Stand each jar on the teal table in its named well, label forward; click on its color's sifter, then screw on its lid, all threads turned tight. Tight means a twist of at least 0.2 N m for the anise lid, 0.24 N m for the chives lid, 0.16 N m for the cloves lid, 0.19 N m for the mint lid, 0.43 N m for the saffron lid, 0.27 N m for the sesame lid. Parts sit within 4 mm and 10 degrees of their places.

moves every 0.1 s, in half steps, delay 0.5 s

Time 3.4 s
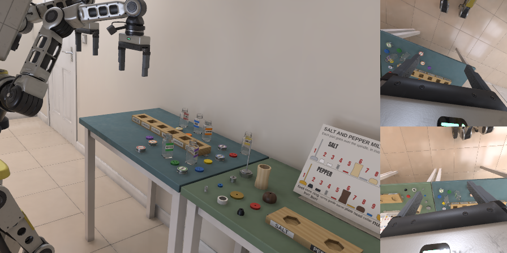C518 R455551546500600500424500565110e387515561 L394547620500600500424500565110e330521613

R501500498 B544497432
B547497428
B549497425
L501500498 B550496423
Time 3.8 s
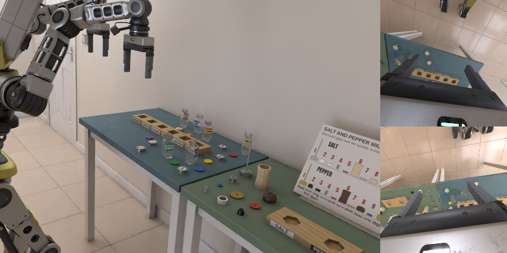C518 R461551538500600500433500574110e397515560 L410547619500600500433500574110e347521620

L501500498 B551496422
B550496423
B548497426
B545497431
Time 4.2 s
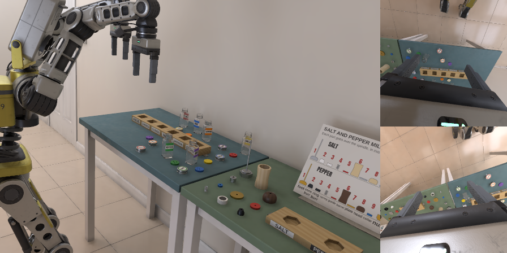C518 R468551521500600500450500587110e411515557 L436547611500600500450500587110e376521626

B542498436
B538498442
B532498450
R499500502 B527499459
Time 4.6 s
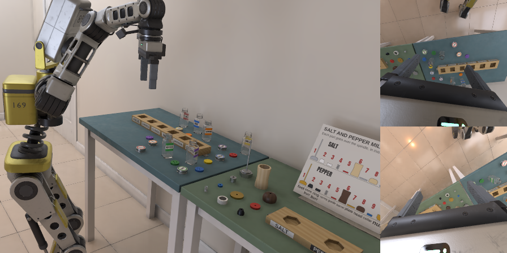C518 R473551501500600500472500596110e425515550 L463547596500600500472500596110e408522625

L497498501 B521499468
B514500478
B507500489
R499498502 L496498503
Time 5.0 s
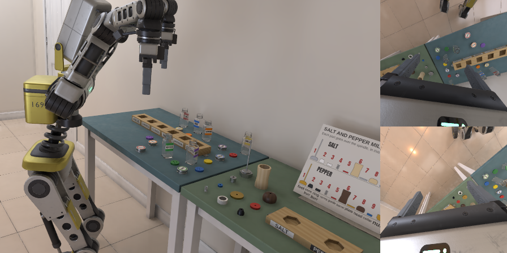C518 R472551485500600500491500600110e435515542 L482547580500600500491500600110e431522619

hold
hold
hold
hold
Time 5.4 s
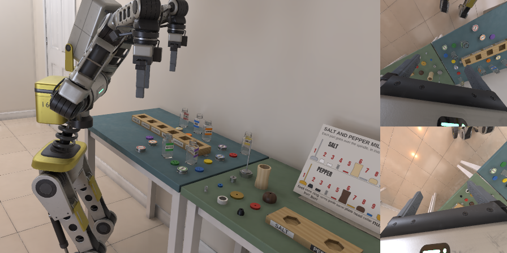C518 R471551478500600500500500600110e438515539 L489547571500600500500500600110e440522616

L501512503500494500500
L504530506500486500500e503490526
L510554512500476500500e512490544
L516578517500466500500e520494555
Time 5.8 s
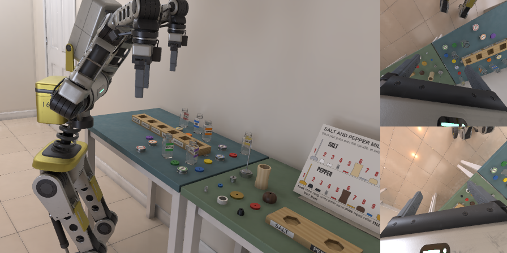C518 R471551478500600500500500600110e438515539 L488547572500600500500500600110e440521616

L517600520500456500500e532502561
L519614521500450500462e538512557
L520620523500446500500e539520547
L520620523500444500500
